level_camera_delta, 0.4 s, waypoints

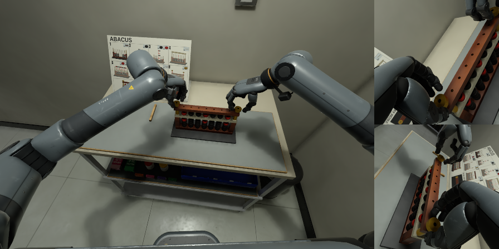R 195 449 433, 1 100 1, -92 1 38, 29, tips 17 24 124, 26 69 124, 6 69 125, -13 40 66. L -41 447 465, 0 100 0, -60 0 -80, 29, tips 17 -24 124, 26 -70 125, 6 -69 125, -13 -40 66. Camera 633, 0 79 62, 100 0 0

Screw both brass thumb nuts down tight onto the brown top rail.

R501500501499411500500t500500500i500500500m500500500r500500501 L501501500500416500501t500501500i500500500m500500500r500499499
